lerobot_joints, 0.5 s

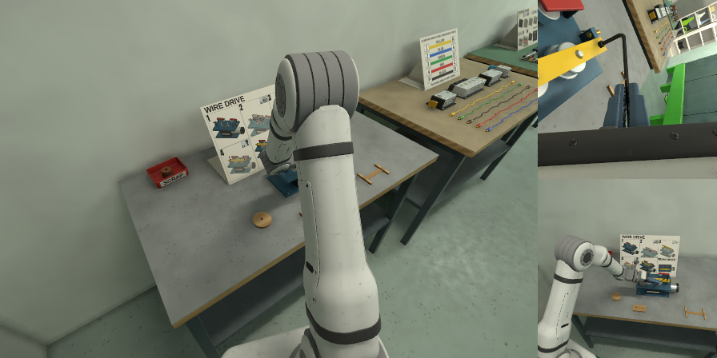R joints 3 33 115 75 -58 80, 631 -209 171, 42 -84 -34, -20 -45 87, 4. Torso joints 480. Base. Camera 4 130 696, 70 -18 -69, -24 -97 0
{"j1.pos": 2.6, "j2.pos": 33.5, "j3.pos": 115.2, "j4.pos": 75.3, "j5.pos": -58.2, "j6.pos": 80.0, "grip.pos": 3, "t1.pos": 480.0, "forward.pos": 0.0, "left.pos": 0.0, "turn_left.pos": 0.0}

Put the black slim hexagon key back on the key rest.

{"j1.pos": 2.5, "j2.pos": 32.8, "j3.pos": 115.1, "j4.pos": 75.9, "j5.pos": -58.2, "j6.pos": 79.0, "grip.pos": 0, "t1.pos": 480.0, "forward.pos": -0.1, "left.pos": 0.0, "turn_left.pos": 0.0}
